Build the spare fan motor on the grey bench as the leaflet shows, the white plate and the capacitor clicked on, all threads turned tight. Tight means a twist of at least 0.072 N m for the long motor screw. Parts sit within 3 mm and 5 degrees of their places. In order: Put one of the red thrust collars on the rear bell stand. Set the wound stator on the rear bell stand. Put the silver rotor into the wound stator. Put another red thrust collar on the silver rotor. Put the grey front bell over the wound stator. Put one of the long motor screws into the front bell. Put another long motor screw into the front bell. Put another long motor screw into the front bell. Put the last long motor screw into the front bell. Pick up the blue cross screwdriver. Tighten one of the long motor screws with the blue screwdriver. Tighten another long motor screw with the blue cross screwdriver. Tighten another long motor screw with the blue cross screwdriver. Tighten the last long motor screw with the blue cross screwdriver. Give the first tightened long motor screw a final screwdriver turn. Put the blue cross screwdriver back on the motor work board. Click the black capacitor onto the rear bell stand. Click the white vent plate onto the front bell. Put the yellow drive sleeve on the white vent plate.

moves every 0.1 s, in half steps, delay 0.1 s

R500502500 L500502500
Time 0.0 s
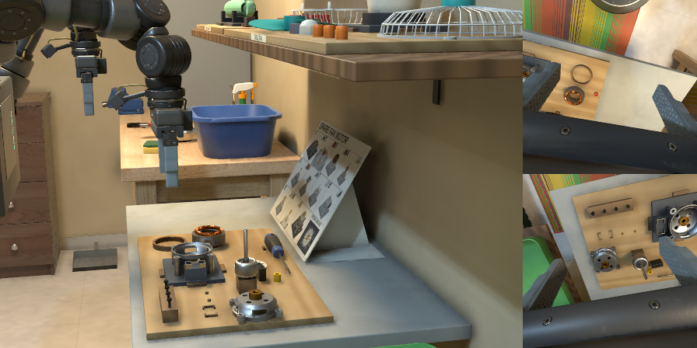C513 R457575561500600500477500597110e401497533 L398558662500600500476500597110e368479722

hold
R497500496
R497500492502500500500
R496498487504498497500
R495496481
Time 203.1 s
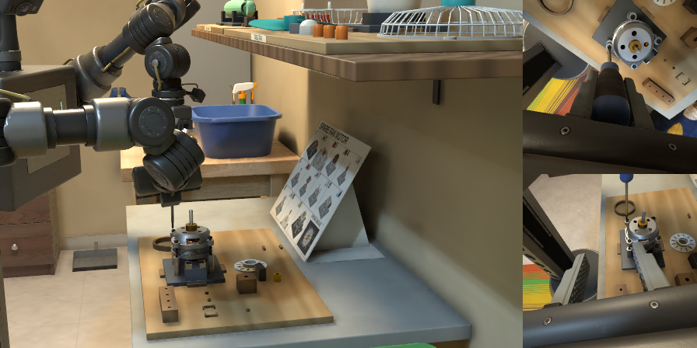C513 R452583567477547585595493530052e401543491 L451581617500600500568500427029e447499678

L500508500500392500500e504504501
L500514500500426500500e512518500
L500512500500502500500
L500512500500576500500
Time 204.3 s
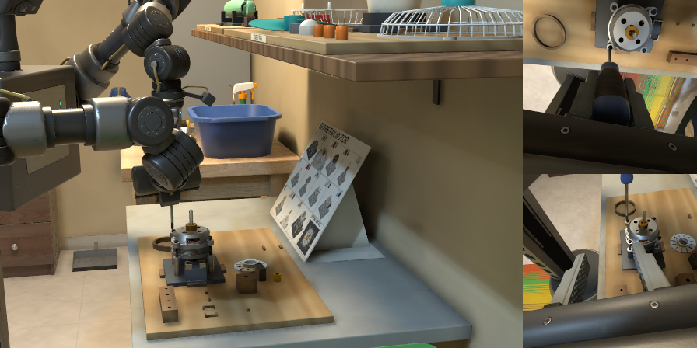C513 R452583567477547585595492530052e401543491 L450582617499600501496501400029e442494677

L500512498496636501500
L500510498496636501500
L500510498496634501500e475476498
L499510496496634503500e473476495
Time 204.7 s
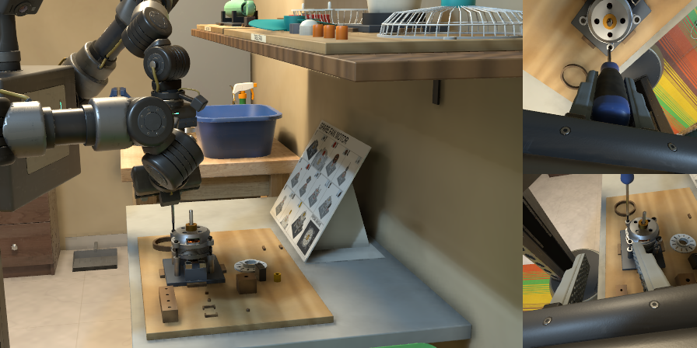C513 R452583567477547585595492530052e401543491 L451582617500600501419501441029e438490676

L499510496498634502500e473478495
L497510496498636502500e475480494
L500506500498632500500e470478493
L500506500498632500500
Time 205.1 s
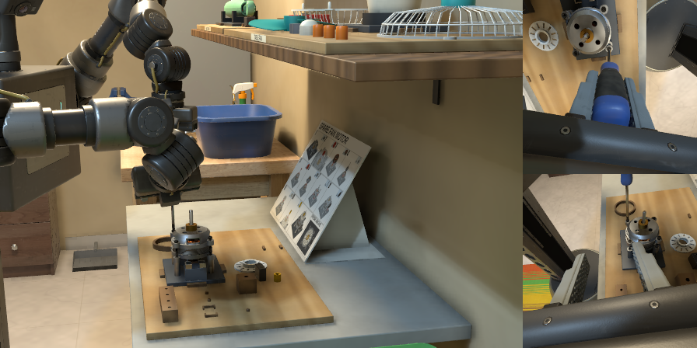C513 R452583567477547585595493530052e401543491 L451582617499600501404499527029e433486674

L500506500498632500500
L500506500498632500500e486490499
L500506500498634500500
L500506498498626500500
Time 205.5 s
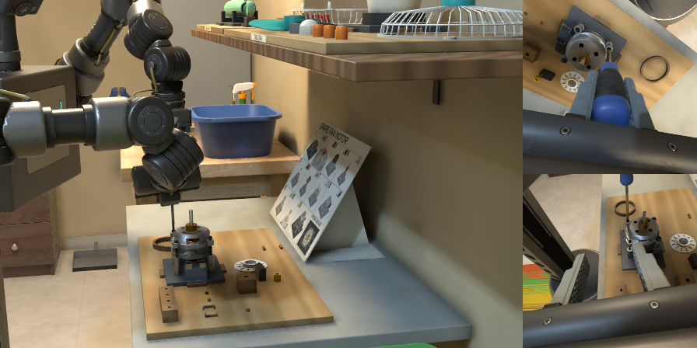C513 R452583567477547585595492530052e401543491 L450582617499600501460499592029e429483672

L500506498498584500500
L500506498
hold
L502506498498502500500
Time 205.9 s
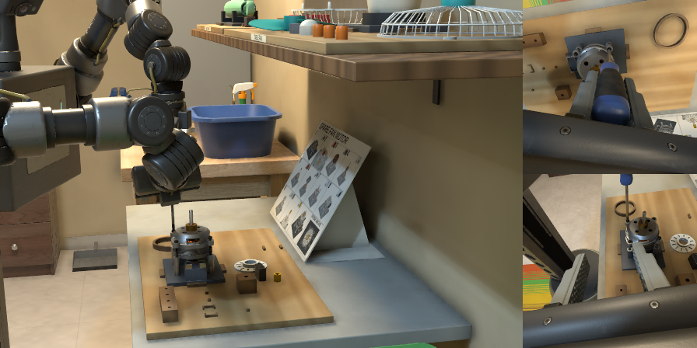C513 R452583567477547585595492530052e401543491 L450582617500600501517499598029e426482671

hold
hold
L498494500
L498482502498494500500
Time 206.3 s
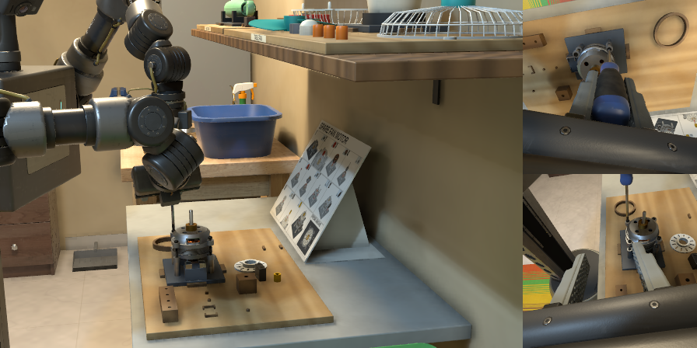C513 R452583567477547585595493530052e401543491 L451582617499600501518499598029e426482671

L498482502498458500500
L498492502500416500500
L498500502500390500500
L500502500500384500500
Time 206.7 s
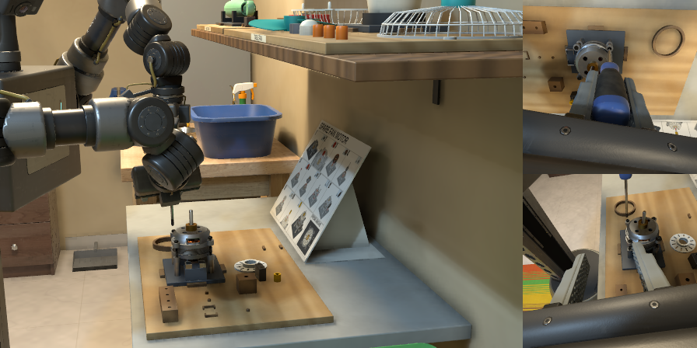C513 R452583567477547585595493530052e401543491 L450580617499600500492500600029e427481673

L500502500500384500500
L500502500502386500500e516508509
L500502502502384500500
L500502500500386500500
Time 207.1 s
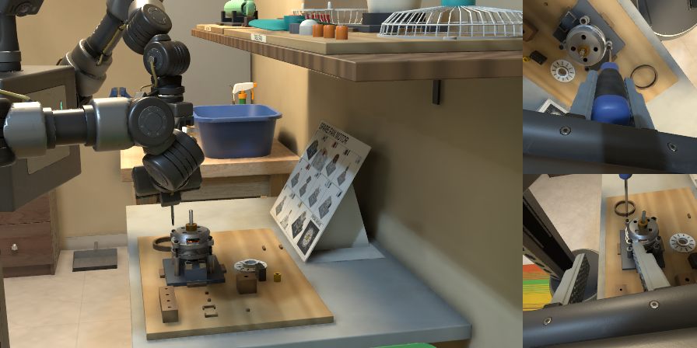C513 R452583567477547585595493530052e401543491 L450580617499600500423500564029e432484676

L500502500500386500500
L500502500500384500500
L500502502502386500500e513510506
L498502500500386500500
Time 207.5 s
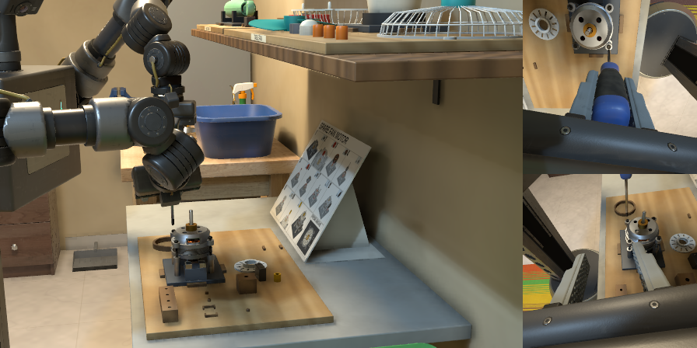C513 R452583567477547585595493530052e401543491 L450580617500600500400500491029e437488677

L498502500500384500500
L498502500500384500500
L500502500502386500500e513512502
L500502500502386502500
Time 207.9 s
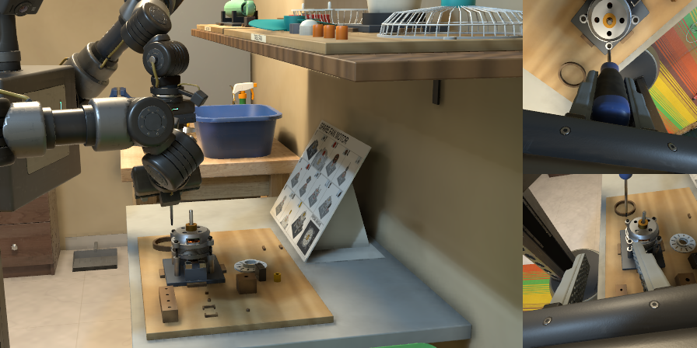C513 R452583567477547585595493530052e401543491 L450580617500600500436500423029e441492679

L500502500500386502500
L500502502500384500500e513514506
L500502502502384500500
L498502500502384500500
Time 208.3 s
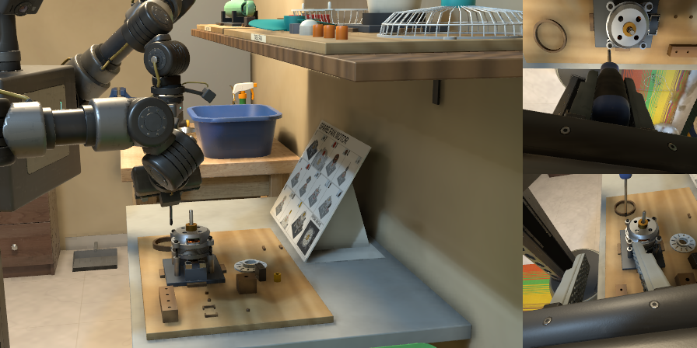C513 R452583567477547585595493530052e401543491 L450579617499600500508500400029e445496679

L498502498500384500500e502502502
L500502500500384500500e496494503
L500502502500384500500
L498502502500394500500e494492501
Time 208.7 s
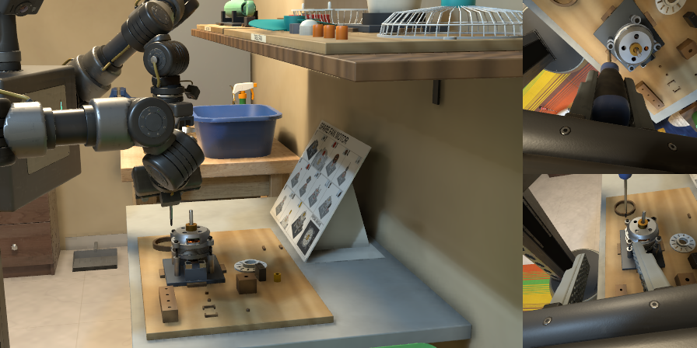C513 R452583567477547585595493530052e401543491 L450580617500600500577500436029e446498679

L500502500500430500500
L500500500500470500500
hold
hold
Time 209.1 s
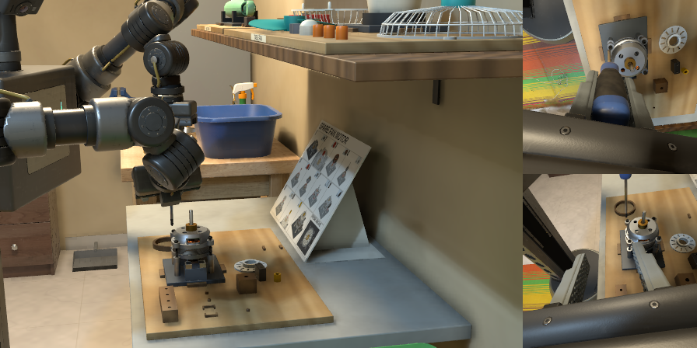C513 R452583567477547585595493530052e401543491 L450579617500600500598500482029e446497679

hold
L502510502e494494499
L502516502500496500500
L502512502500476500500
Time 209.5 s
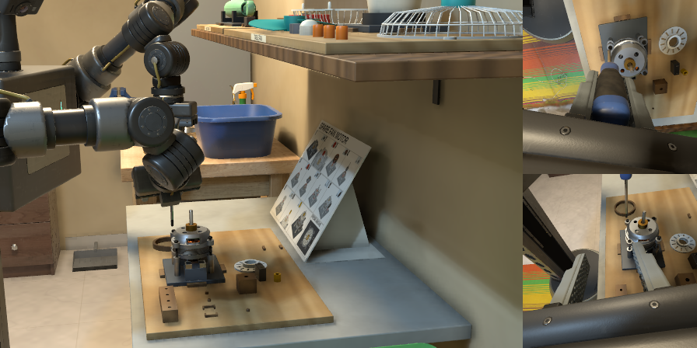C513 R452583567477547585595493530052e401543491 L451580617500600500598500482029e446497679

L500506502500454500500
L500502502500442500500
L500502502500442500500e498496498
L500508500500462500500
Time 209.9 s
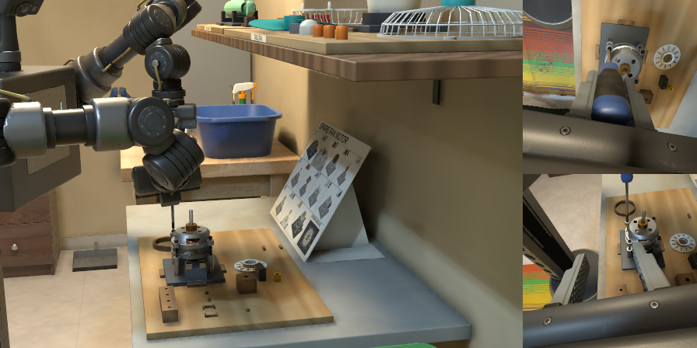C513 R452583567477547585595493530052e401543491 L451581618500600500599500512029e448500679

L498514500500492500500
L498514500500544500500
L500508500500592500500e484478499
L500506500500620500500e477472498
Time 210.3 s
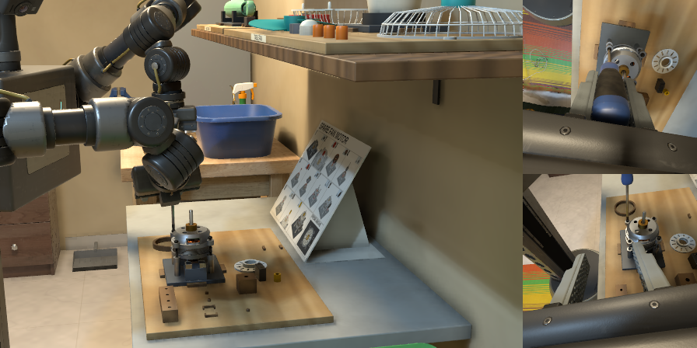C513 R452583567477547585595493530052e401543491 L451583618500600500600500505029e448499679

L498506500500626500500
L498506500500628500500
L498506500500628502500e475474496
L498506502500628502500
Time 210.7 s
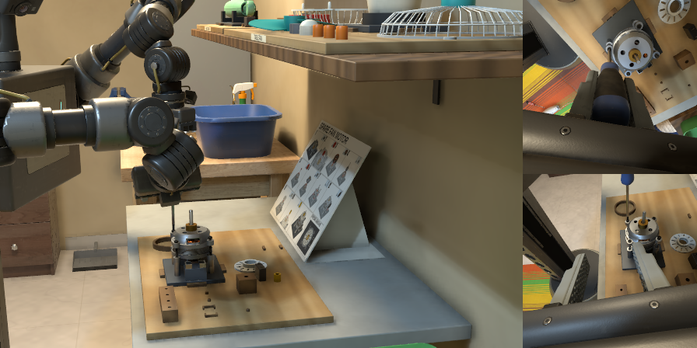C513 R452583567477547585595493530052e401543491 L451583617500600499570499429029e444495679

L498506502500626500500
L498506502502626500500
L498506502502628500500e470474489
L500502500500490500500
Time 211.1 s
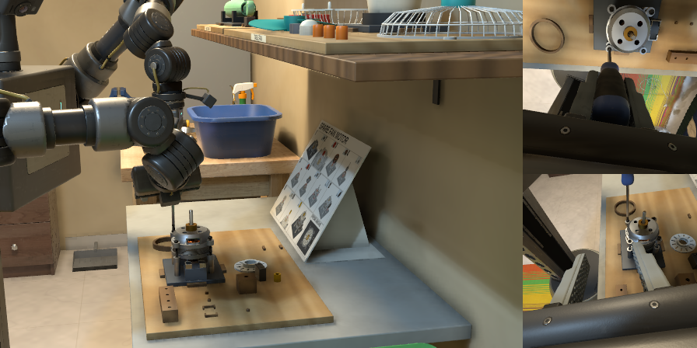C513 R452583567477547585595493530052e401543491 L451583617500600499492499400029e440491678

hold
hold
hold
hold
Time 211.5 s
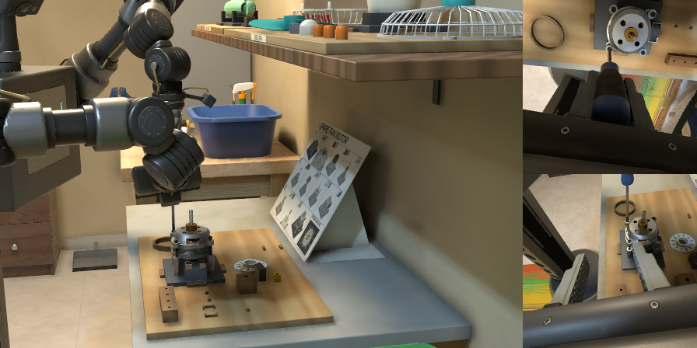C513 R452583567477547585595493530052e401543491 L451583617500600499508499400029e440491678

L500506500
L500508500500506500500
L500510502500526500500
L500510502500548500500
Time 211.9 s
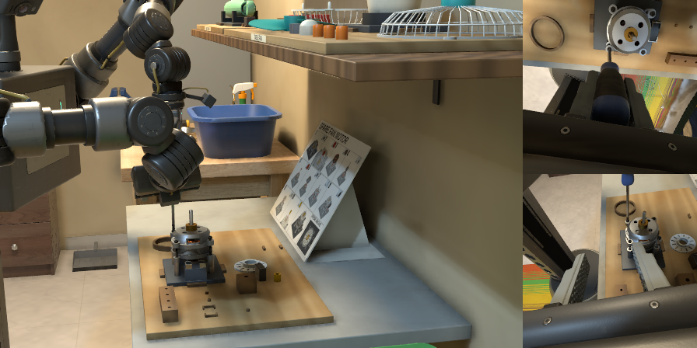C513 R452583567477547585595492530052e401543491 L451583617500600499505499400029e440491678

L500510502500564500500
L500510500500568500500
L500510500500570498500
L500510500500568498500
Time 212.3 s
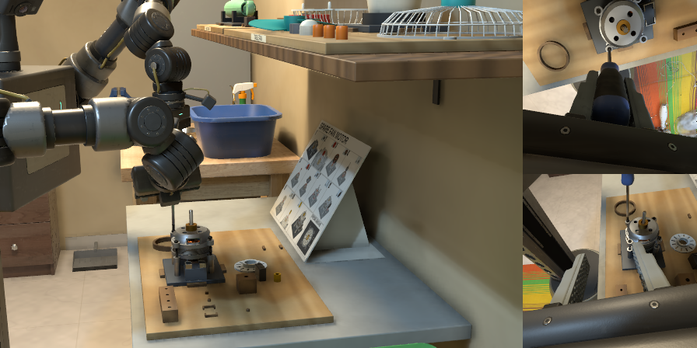C513 R452583567477547585595492530052e401543491 L451583617500600499465499406029e439490678

L500510500500568498500e481484493
L502510500502568500500
L502510500502568500500
L500510502500568498500
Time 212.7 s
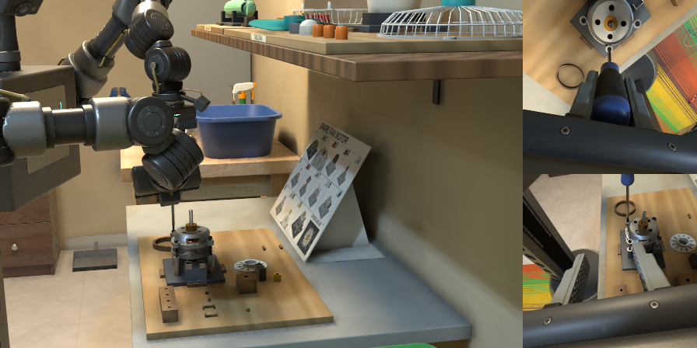C513 R452583567477547585595492530052e401543491 L451583617500600499427499432029e436488677

L500508502500566498500
L502508502500564498500
L502508502500542500500
hold
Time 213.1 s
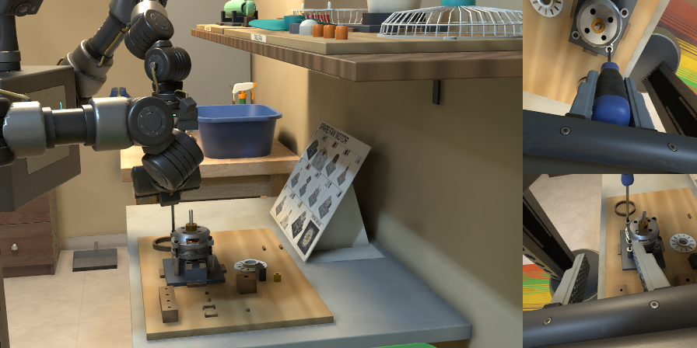C513 R452583567477547585595492530052e401543491 L451583617499600498405499468029e434486676

L502508500502504498500
hold
hold
L500500502500482498500
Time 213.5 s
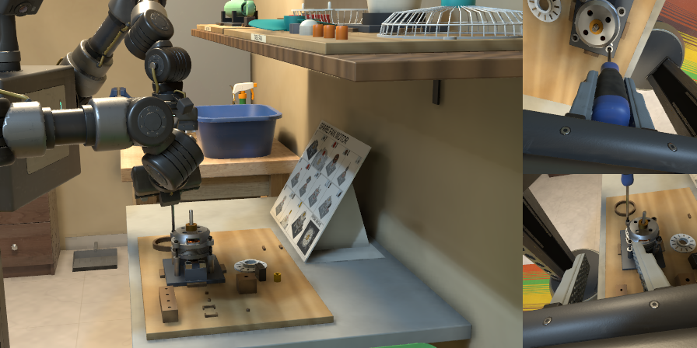C513 R452583567477547585595492530052e401543491 L451583617500600499404499472029e434486675

L501492504500458500500
L501492504500422500500e502498510
L498496502500396500500e508504509
L498500500500378502500
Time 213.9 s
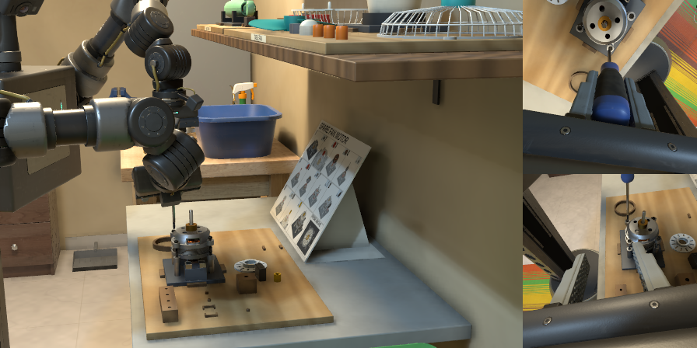C513 R452583567477547585595493530052e401543491 L451581618500600499420499439029e434486677

L498500500500376502500
L500502500500376502500e518514507
L500504500500374502500
L500502500500376502500
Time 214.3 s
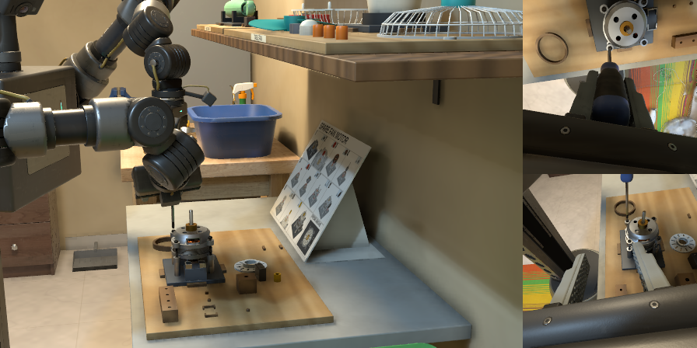C513 R452583567477547585595493530052e401543491 L451581618500600499492499400029e439490678

L498502500500374502500e517514505
L500502500500374500500
L500502500500374500500
L498502500500374502500
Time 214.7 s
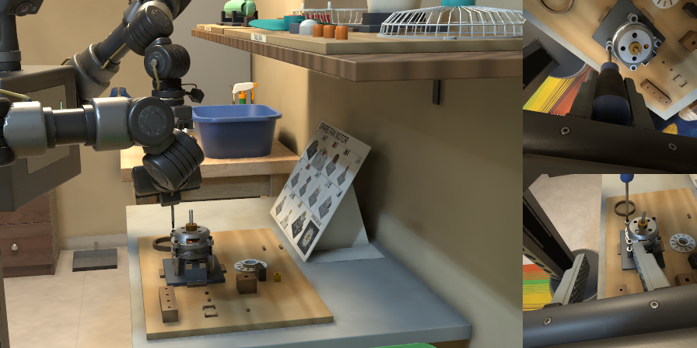C513 R452583567477547585595493530052e401543491 L451581617500600499570499429029e443494679

L500502500500376502500e513514504
L500502502500374502500
L500502502500378502500
L498510500500404502500e511514502
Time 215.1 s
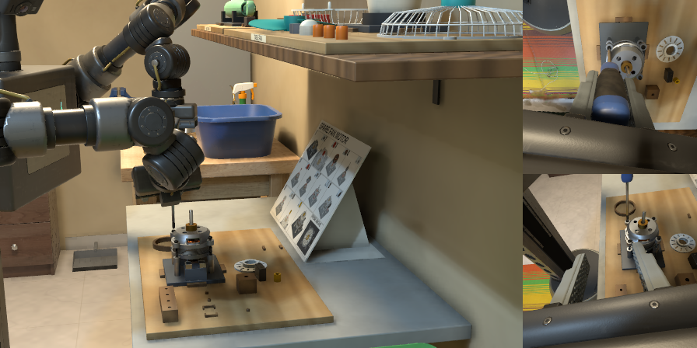C513 R452583567477547585595493530052e401543491 L451581618500600499600500506029e447498680

L500516500500440500500
L500514500500514500500
L500506500500582498500
L500506500500622498500e480474502
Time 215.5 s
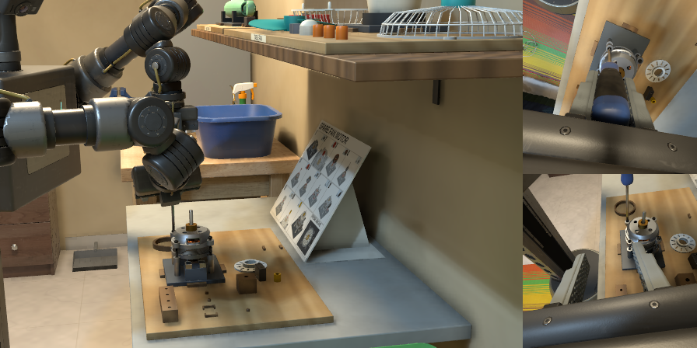C513 R452583567477547585595493530052e401543491 L451583618500600499596500527029e449501679

L498506500500632498500
L498506500500632498500
L500506500500634498500e477472498
L500506500502632500500
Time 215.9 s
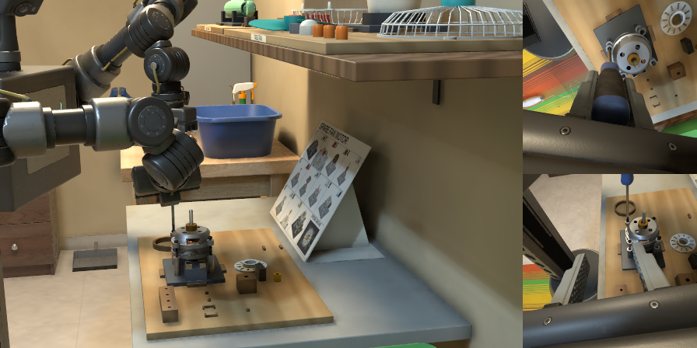C513 R452583567477547585595493530052e401543491 L451583618501600499582499442029e446497679

L500506500502632500500
L498504500502634498500e473472495
L498504502500632498500
L498504502500634498500e471472495
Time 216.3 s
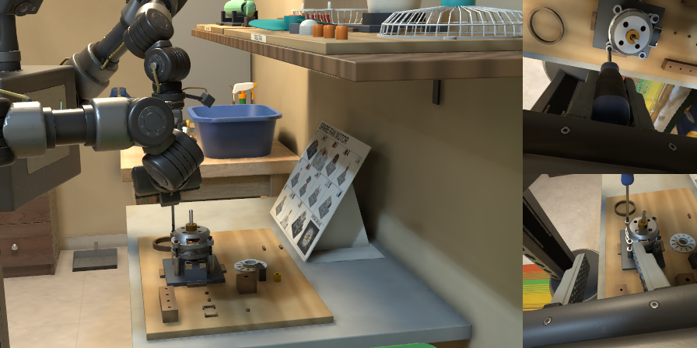C513 R452583567477547585595493530052e401543491 L451583617500600499506499400029e442492678

L500504502502632500500
L500504500502630500500
L500504500502630498500e468476490
L500504502502632498500
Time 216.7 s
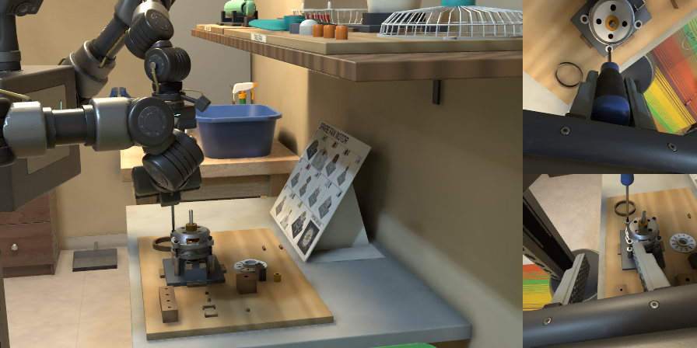C513 R452583567477547585595493530052e401543491 L451583617500600499426499433029e437488677

L500504502500632498500
L500504502500630498500e467476488
L500504500502630498500
L500504500502632498500e476486490
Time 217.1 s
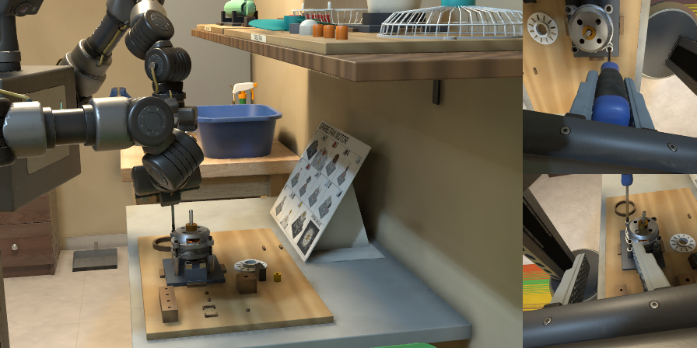C513 R452583567477547585595493530052e401543491 L451583618499600498401500516029e432485675

L500504500502630498500
L500504502500632498500e496496503
L500504502500632498500e499496504
L500504502500632498500e503498506
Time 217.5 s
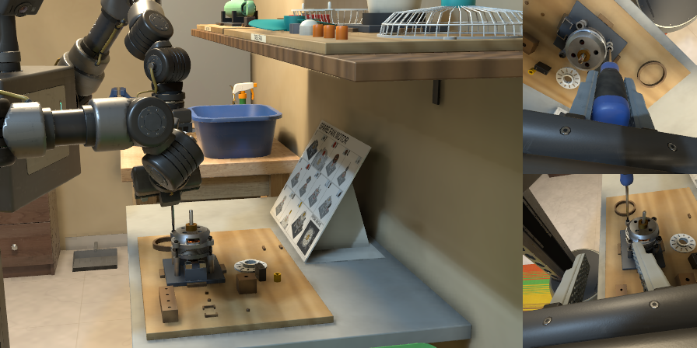C513 R452583567477547585595492530052e401543491 L450583617500600499450501587029e429483673

L502504500500622498500
L502504500500584500500
hold
hold
